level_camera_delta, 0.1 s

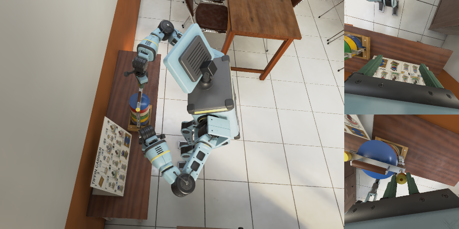R -77 1270 886, 0 100 1, -47 -1 88, 25. L -16 1317 482, 1 100 1, -4 1 -100, 100. Base. Camera 1586, 9 88 47, 100 -10 0

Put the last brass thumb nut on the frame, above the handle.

R500507500500500500493 L500500500 B500500500
